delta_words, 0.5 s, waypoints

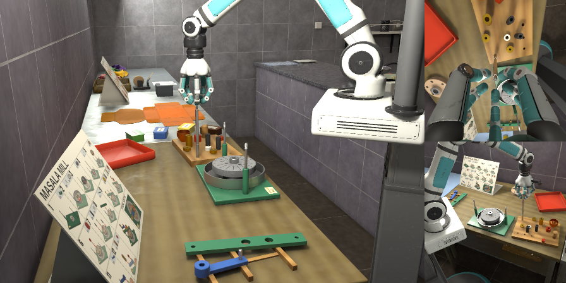R -60 286 1407, 0 100 0, 67 0 -74, 32, tips 0 -27 146, 21 -7 145, 13 18 145, -13 18 145, -22 -7 145. Base. Camera 1375, 0 30 95, 100 1 0

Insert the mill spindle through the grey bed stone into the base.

R down 16 near 1 tipaway 0 close 6t500505501i497501502m499498502r502497502l503501502
